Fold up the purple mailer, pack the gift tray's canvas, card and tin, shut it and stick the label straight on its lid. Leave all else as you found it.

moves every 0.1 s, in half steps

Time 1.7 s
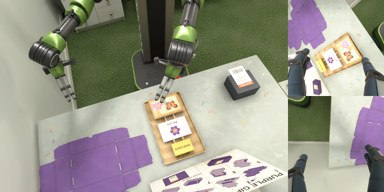C562 R399692363507597476548476416126t500420643i512577645m488577645e433630444 L504692357465589472537541584126t500575645i512426647m488426647e540611439

R584410392466448499500t500512504i500488503m500488503 L423428435445594517500
R591406398466448501500i500490501m500490501 L430428446447594511500
R595402404466448501500t500514501i500487501m500487501 L435428454447596505500
R600400412468448501500t500512500i500488500m500488500 L442428461449596499500
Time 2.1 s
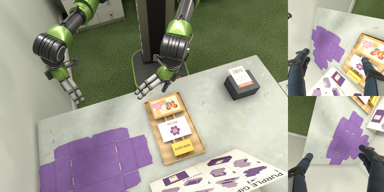C562 R414677345517591462570462440111t500434646i512563647m488563647e437629440 L492680348444578472568563539126t500575645i512426647m488426647e538609438

R603398417467448503500t500511500i500488500m500488500 L445430468449596493500
R607398425467448503500t500511500i500490500m500490500 L454432473450596487500
R610394433466448505500t500504500i500497500m500497500 L462436476450596480500
R613392442468448506500t500516501i500488501m500488501 L469438479452594475500
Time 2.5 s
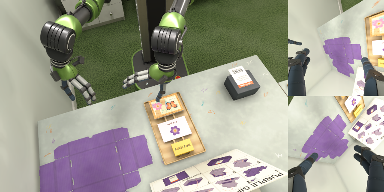C562 R431660332527584453585456471091t500445646i512553647m488553647e442628437 L483669343437576484577560479126t500575645i512426647m488426647e534606437

R615390449468450508500t500501500i500499500m500499500 L478440478451592470500
R617390456468450508500t500512500i500490500m500490500 L485440476451590464500
R618388465466450507500t500496499i500503499m500503499 L493440472451588459500
R595408476472460507500t500497499 L499438468451586453500
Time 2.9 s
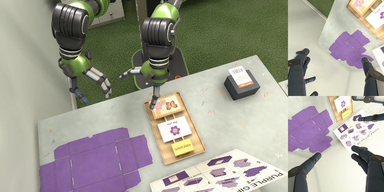C562 R451642324538576447591458504078t500452646i512547647m488547647e448626435 L481660338447585492562532429126t500575645i512426647m488426647e531603436

R560442487 L504438463452582449500
L507448468459564458500
L505466480475540474500
hold
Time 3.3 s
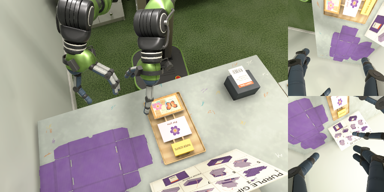C562 R455637323540574446591460512085t500448645i512551646m488551646e450625434 L482653333464593489538504408126t500575645i512426647m488426647e529601436

hold
L503498503498500499500
hold
hold
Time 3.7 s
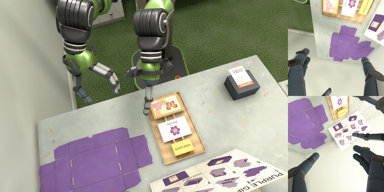C562 R456637323540574446591459512086t500448645i512551646m488551646e450626434 L482653333464593489537503407126t500575645i512426647m488426647e529601436

hold
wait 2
R502496505 L504496508
R504496506
L506496508
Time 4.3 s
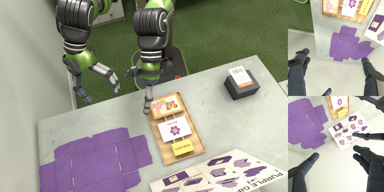C562 R456637323540574446591459512086t500448645i512551646m488551646e450626434 L482653333464593488537503407126t500575645i512426647m488426647e529602436

hold
L502496505
hold
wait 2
R501502503e499504497 L503504503e499498496
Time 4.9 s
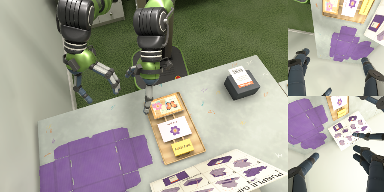C562 R456637323540574446591459512086t500448645i512551646m488551646e450626434 L482653333464593489537503407126t500575645i512426647m488426647e529602436

R502512505e499512497 L503512503e500506494
R502522505e499524497 L503524503e500518494
R503534503e499534496 L502532505e499528496
R501542503e499542496 L502542505e499538496
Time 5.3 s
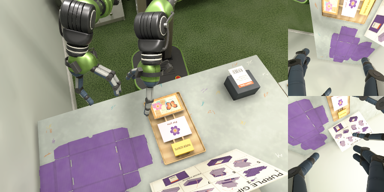C562 R456642324540574446591459512086t500448645i512551646m488551646e450629434 L482657333464593489537503407126t500575645i512426647m488426647e529606436

R501552503e499548497 L502552505e499544496
R501560503e500552500 L501562503e499544496
R501562503e500554500 L501562503e500546494
R501556503e499554497 L503556503e500546494
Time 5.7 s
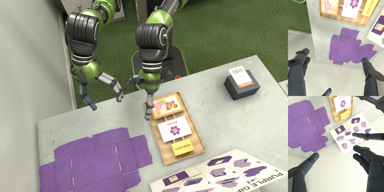C562 R456652323540574446591459512086t500448645i512551646m488551646e450638435 L482667333464593489537503407126t500575645i512426647m488426647e529614436

R501554503e499554497 L503554503e499548496
R503552503e499552497 L502552505e499548496
R503550503e499550496 L502552505e499546496
R503548503e499550496 L501548504e499544496
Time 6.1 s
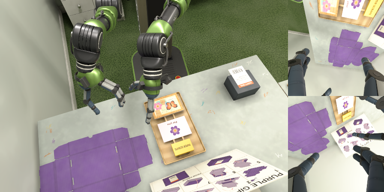C562 R456661324540574446591459512086t500448645i512551646m488551646e450647435 L482676333464593489537503407126t500575645i512426647m488426647e529623436

R501550503e499550496 L501550503e499544496
R501550503e499550496 L501548503e500546494
R501550503e499552496 L503548503e499548496
R501552503e499552496 L503550503e499548496
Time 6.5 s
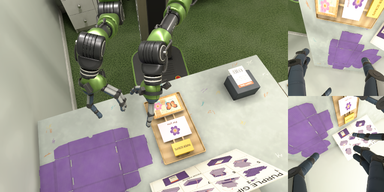C562 R456669324540574446591459512086t500448645i512551646m488551646e450655435 L482685333464593488537503407126t500575645i512426647m488426647e529632436

R501550503e499552496 L503552503e499548496
R501554503e499552497 L502556505e499548496
R501552503e499552497 L503552503e499546496
R503552503e499552497 L502550505e499546496
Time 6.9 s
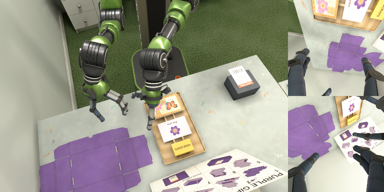C562 R456678323540574446591459512086t500448645i512551646m488551646e450664435 L482694333464593489537503407126t500575645i512426647m488426647e529641436

R503548503e499550496 L501548503e499546496
R503550503e499552497 L501550503e499546496
R501550503e499552496 L501550503e499548496
R501552503e499552496 L503552503e499548496
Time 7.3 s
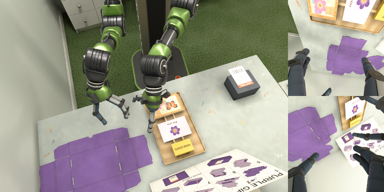C562 R456687324540574446591459512086t500448645i512551646m488551646e450673435 L482702333464593488537503407126t500575645i512426647m488426647e529649436

R501552503e499552497 L503552503e499548496
R501552503e499552497 L502552505e499548496
R501550503e499552497 L501552504e499548496
R501552503e499552497 L501552504e499548496
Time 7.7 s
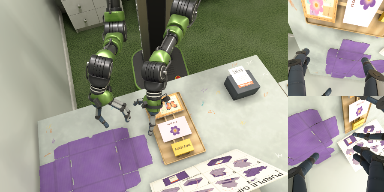C562 R456696324540574446591459512086t500448645i512551646m488551646e450682435 L482711333464593489537503407126t500575645i512426647m488426647e529658436

R501552503e499552497 L501552503e499546496
R501550503e499552497 L501550503e499546496
R501552503e499552497 L503550503e499548496
R501550503e499552496 L503550503e499548496
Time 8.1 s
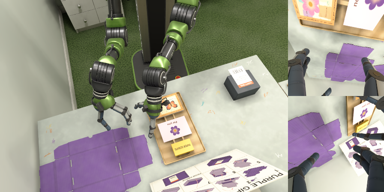C562 R456705324540574446591459512086t500448645i512551646m488551646e450691435 L482720333464593489537503407126t500575645i512426647m488426647e529667436

R501548503e499552496 L503548503e499548496
R503542503e500550494 L501542503e499548496
R503532503e500542494 L501532503e499542496
R501522503e500530494 L501522503e499528496
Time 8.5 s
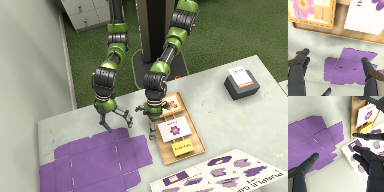C562 R456712324540574446591459512086t500448645i512551646m488551646e450699434 L482727333464593488537503407126t500575645i512426647m488426647e529676436

R501512503
R501504503
hold
hold
L508530501
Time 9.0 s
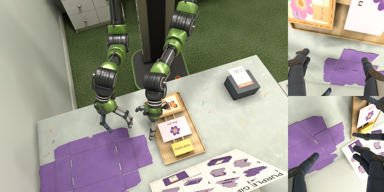C562 R456713324540574446591459512086t500448645i512551646m488551646e450701434 L482728333464593488537503407126t500575645i512426647m488426647e529678436

L513560498
L515576499
L513568500
L515544505500500500500
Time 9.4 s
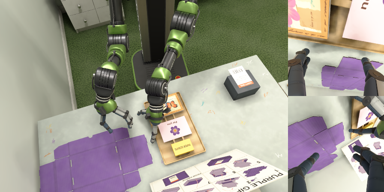C562 R456713324540574446591459512086t500448645i512551646m488551646e450701434 L484738333464593489537503407126t500575645i512426647m488426647e530677435

L520522509
L530506512
L537500515
L550500520
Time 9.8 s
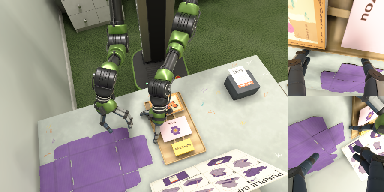C562 R456713324540574446591459512086t500448645i512551646m488551646e450702434 L487741334464593489537503407126t500575646i512426647m488426647e532681437

L564500522
L579500528
L593500532
L600500535
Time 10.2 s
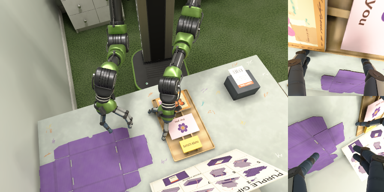C562 R456713324540574446591459512086t500448645i512551646m488551646e450702434 L498741337464593489537503407126t500575646i512426647m488426647e538690443

L604500536
L605500534
L605500534
L605500534
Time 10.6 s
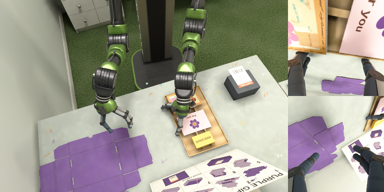C562 R456713324540574446591459512086t500448645i512551646m488551646e450701434 L515741342464593489537503407126t500575646i512426646m488426647e547699450

L603500534
L596500534
L589500531
L577500527
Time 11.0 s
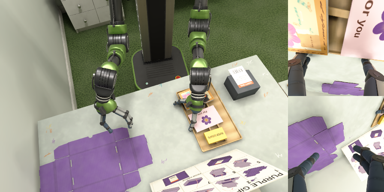C562 R456713324540574446591459512086t500448645i512551646m488551646e450701434 L531741348464593489537503407126t500575646i512426646m488426647e554704455

L564500522
L547500516
L534498512i500501500
L521498507
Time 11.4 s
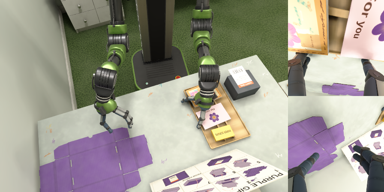C562 R456713324540574446591459512086t500448645i512551646m488551646e450701434 L539741350464593489537503407126t500575646i512426647m488426647e557706458

Lt500501500
hold
hold
hold
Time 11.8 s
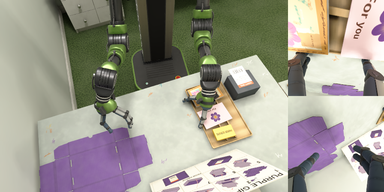C562 R456713324540574446591459512086t500448645i512551646m488551646e450701434 L541741351464593489537503407126t500576645i512427646m488426647e558706458

hold
Lt500499500i500499500
hold
L498500499
hold
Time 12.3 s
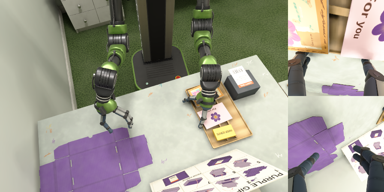C562 R456713324540574446591459512086t500448645i512551646m488551646e450701434 L541741350464593489537503407126t500575645i512426646m488426647e558706458

hold
hold
hold
L495488513502498501500t500491500i500509500m500509500
L491478525t500488500i500513500m500512500
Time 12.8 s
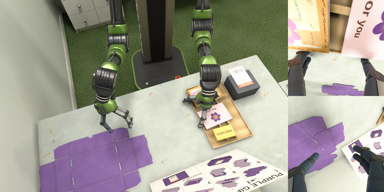C562 R456713324540574446591459512086t500448645i512551646m488551646e450701434 L540741351464593489538503407123t500571646i512430647m488431647e558706458

L495478526t500488500i500512500m500511500
L504484520500498500500t500488503i500508502m500508502
L514492515t500499500i500502500m500502500
L521496514t500491501i500507501m500507501
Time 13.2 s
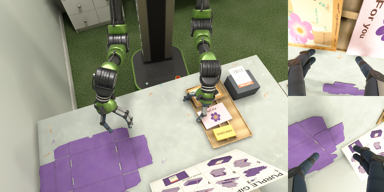C562 R456713324540574446591459512086t500448645i512551646m488551646e450702434 L541738354464593489539504408103t500560647i512440648m488440648e558708460

L524500517t500481500i500516501m500515501
L526500517t500500499i500501500m500500499
L525500519t500498500i500502500m500501500
L524500517t500505499i500498499m500496499
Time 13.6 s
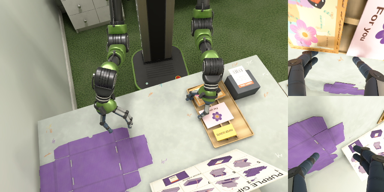C562 R455713324540574446591459512086t500448645i512551646m488551646e450701434 L543738356464593489538504408089t500552647i512447648m488445648e559709462

L521502514t500505499i500496499m500498499
Lt500505499i500495499m500497499
Lt500506499i500494499
Lt500506499i500493499m500497500
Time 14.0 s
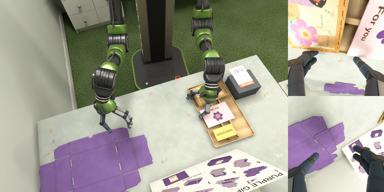C562 R455713324540574446591459512086t500448645i512551646m488551646e450701434 L544738357463592489538504408091t500554647i512448648m488443647e559709463

Lt500506499
Lt500506499m500498500
Lt500506499
Li500495499
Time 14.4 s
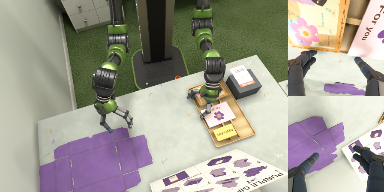C562 R456713324540574446591459512086t500448645i512551646m488551646e450702434 L545738358464593489538504408098t500557646i512444647m488441647e560710464

Lm500499500
L494492498
L472476488
L455456476
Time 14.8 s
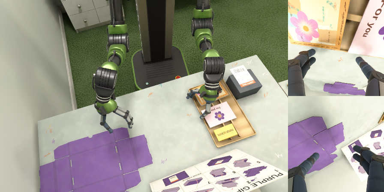C562 R456713324540574446591460512086t500448645i512551646m488551646e450702434 L544736357464593489539504408103t500560646i512440647m488440647e559709463

L447436469t500502500i500498500m500499500
L455432465504484508500
L466438463512458521500i500499500
L477450462517430531500
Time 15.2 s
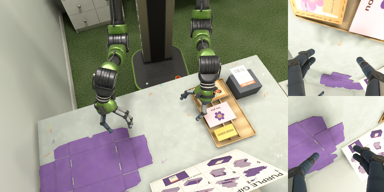C562 R456713324540574446591459512086t500448645i512551646m488551646e450701434 L536726351460591487549510414106t500562646i512439647m488439647e556704455

L482456462517414536500
L482462460513406534500
L478464459508404532500
L477470456503402528500
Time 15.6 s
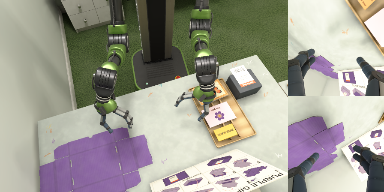C562 R456713324540574446591459512086t500448645i512551646m488551646e450702434 L532720343454584471582528451106t500562646i512439647m488439647e553699449

L475476455496400524500
L473482455490400522500
L472486454485400518500
L477490462485418514500
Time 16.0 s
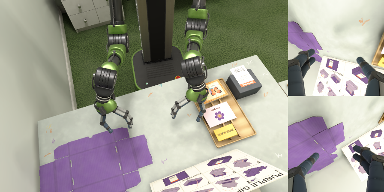C562 R456713324540574446591459512086t500448645i512551646m488551646e450702434 L528717335468577444592538500106t500562646i512439647m488439647e547696447

L485492476488448509500
L495496490494476504500
hold
hold
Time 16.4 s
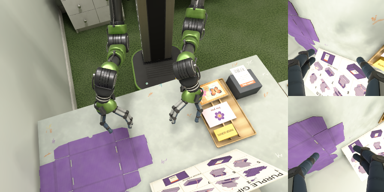C562 R456713324540574446591459512086t500448645i512551646m488551646e450702434 L527717332476574437590541513106t500562646i512439647m488439647e544695446

hold
hold
B501495501
B502486503
L499498502 B504475506
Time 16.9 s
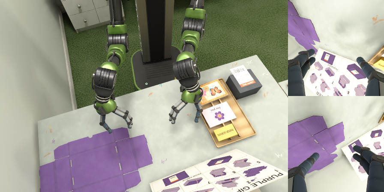C562 R455713323540574446591460513086t500448645i512551646m488551646e448702433 L526717332476574437590541513106t500562646i512439647m488439647e542695445

B505466508
B507457509
B508449511
B509443513
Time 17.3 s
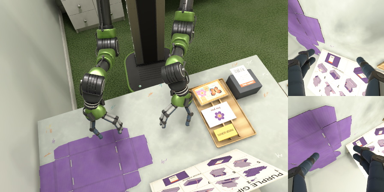C562 R443713316542574447590460515086t500448645i512551646m488551646e434701426 L514717327477574436590541516106t500562646i512439647m488439647e528695441

B510438514
B511435515
B511433515
B511433515
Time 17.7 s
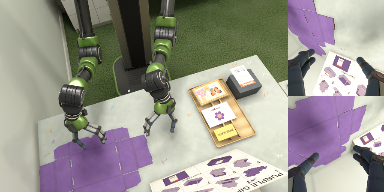C562 R426713305544574449589459519086t500448645i512551646m488551646e413701415 L497717319480574435589541520106t500562646i512439647m488439647e506695433

B510434515
B510436515
B509441513
B509447512
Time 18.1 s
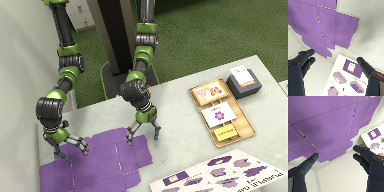C562 R409713293546574451589459523086t500448645i512551646m488551646e391702402 L479717310483574435588541523106t500562646i512439647m488439647e483695425

B507455510
B506463508
B504472506
B503482504
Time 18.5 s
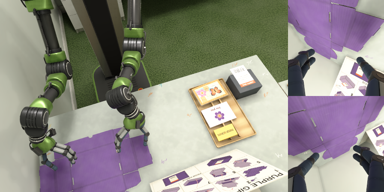C562 R399713286548574453588459525086t500448645i512551646m488551646e379702394 L469717304485574434588541525106t500562646i512439647m488439647e470695419

B501492502
hold
hold
hold
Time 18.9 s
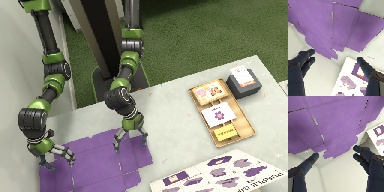C562 R399713285548574453588460525086t500448645i512551646m488551646e377702393 L468717304485574434588541526106t500562646i512439647m488439647e469695418

hold
hold
hold
hold
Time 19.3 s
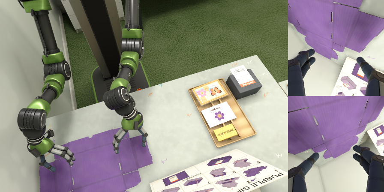C562 R398713285548574453588459525086t500448645i512551646m488551646e377702393 L468717304485574434588541526106t500562646i512439647m488439647e468695418

hold
R494516468491504501500 L515514476492496499500t500497500i500503500m500502500
R485534433483506500500 L525532445482492498500t500489500i500512500m500510500
R476550405477508500500 L536546420475490498500t500488500i500512500m500511500
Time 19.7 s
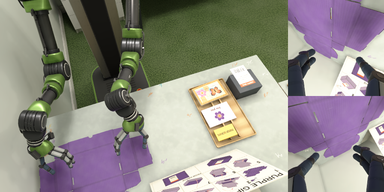C562 R397715281547573449588461525086t500448645i512551646m488551646e377701393 L469719300486572431587541526100t500559646i512442647m488442647e469694417

R475556396473510499500 L539550412473488497500t500489500i500512500m500511500
R473556395470510500500 L540554416473488497500t500489500i500512500m500511500
R477560403472510501500 L536556428476488496500t500489500i500512500m500511500
R487564434478506501500 L523562457t500488500i500512500m500511500
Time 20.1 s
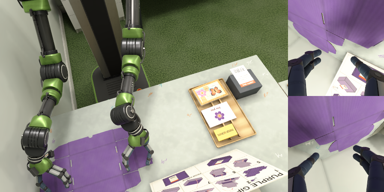C562 R393725263544564437590464526086t500448645i512551646m488551646e376697388 L475728286492561421586543526071t500545646i512457647m488456647e470688412

R498570470 L512564485490496499500t500488500i500512500m500511500
R502566494 L504558501t500488500i500511500m500512500
R504554506 L502546507t500497499i500503499m500503499
R502532505 L502526507t500486497i500511498m500511498
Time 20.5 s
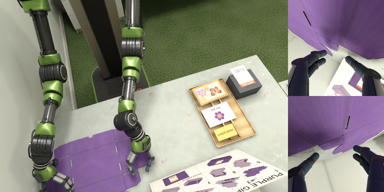C562 R393736259543561433590466527086t500448645i512551646m488551646e376696387 L477737283494558419586544525047t500532646i512469646m488468647e470686410

L501512504t500498500i500501500m500502500
R501504503 L501504504t500488497i500509498m500510498
Lt500480493i500516496m500517496
Lt500503501i500499501m500500501
